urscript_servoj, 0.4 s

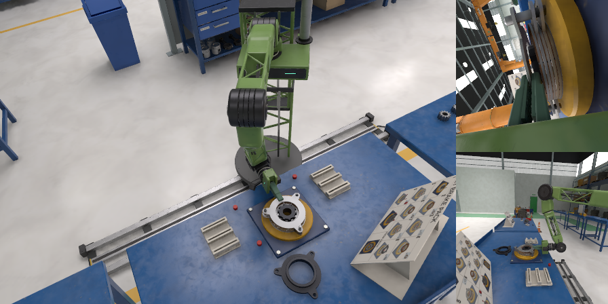R joints -2 77 127 149 107 -103, 796 146 73, 85 53 -8, -7 -5 -100, 4. Torso joints 894. Base. Camera 1537 178 1212, -65 -20 -74, -18 98 -10
servoj([-0.0355, 1.3507, 2.2248, 2.5959, 1.8646, -1.7972])
rq_move(246)
set_torso([0.894])
set_base([0.000, 0.000, 0.0000])

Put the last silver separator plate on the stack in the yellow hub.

servoj([-0.0288, 1.3511, 2.2383, 2.5868, 1.8753, -1.8073])
rq_move(209)
